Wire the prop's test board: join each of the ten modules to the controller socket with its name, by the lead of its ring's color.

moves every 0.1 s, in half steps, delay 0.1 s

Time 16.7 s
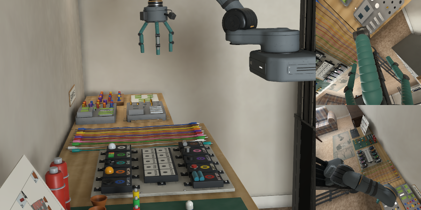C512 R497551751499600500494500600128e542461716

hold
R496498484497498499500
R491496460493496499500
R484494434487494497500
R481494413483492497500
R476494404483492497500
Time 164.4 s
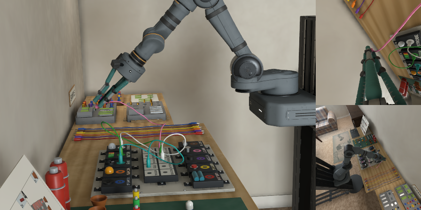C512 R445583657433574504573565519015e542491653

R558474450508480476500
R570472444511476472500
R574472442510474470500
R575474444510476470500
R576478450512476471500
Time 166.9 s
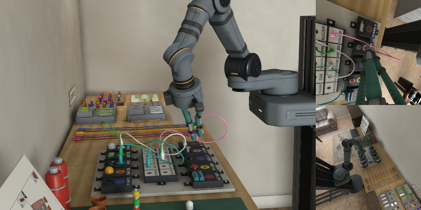C512 R526608618518592536542460581015e542498621

hold
hold
hold
hold
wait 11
R501512497504500498500
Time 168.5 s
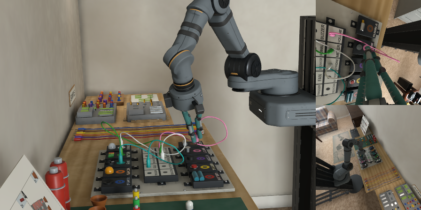C512 R526608618518592535542460582015e542498622

R500524496505500497500
R498522496
R499512498
R500506500
R500508500
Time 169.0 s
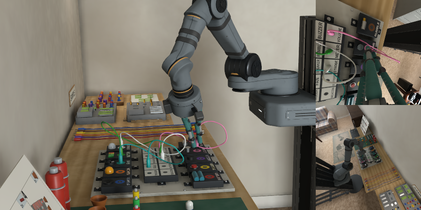C512 R526612617519591537541458581015e540502618

R500508500
R501506502
hold
R500502500
hold
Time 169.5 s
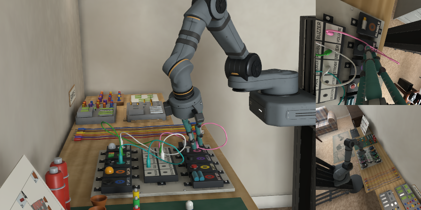C512 R526614617519591538542458581015e539502618

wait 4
R500502500488500506500
R501500502479500511500
hold
R500502500499500498500
R498508496
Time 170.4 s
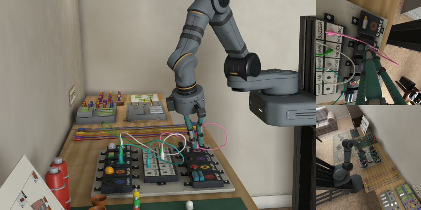C512 R527613618514595528543468584015e542498623

R501514497
R500516500500500500500
R500516500
R500516500
hold
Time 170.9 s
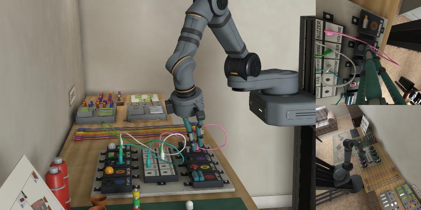C512 R527615617516594531543465583015e540500621

hold
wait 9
R500504500
R500498500
hold
hold
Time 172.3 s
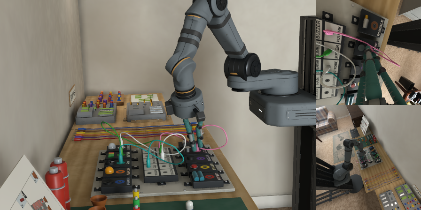C512 R527616618516594530543466584015e540500621

hold
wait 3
R500498500500500500510
R500498500500500500508
hold
hold
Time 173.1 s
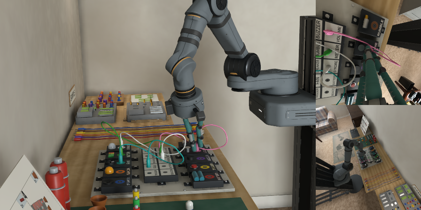C512 R527615618516594530543466584022e540500621

hold
hold
R496476493497502499500
R490448485494504496500
R482424482490508494500
R474414484486510489500
